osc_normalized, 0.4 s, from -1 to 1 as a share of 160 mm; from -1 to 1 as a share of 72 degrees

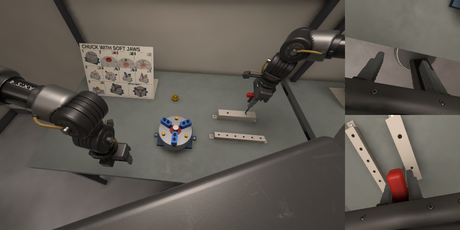R 418 -504 989, 3 4 -100, 85 -53 0, 17. L 332 120 973, 0 0 -100, -38 -92 0, 69. Base. Head -17 56. Camera 119 -22 1511, 54 -17 -82, -30 -96 0

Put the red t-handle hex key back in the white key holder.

[0.003, -0.139, -0.089, 0.001, 0.005, 0.084, 1.00, 0.000, 0.000, 0.000, 0.000, 0.000, 0.000, -0.26, 0.000, 0.000, 0.000, 0.000, 0.000]
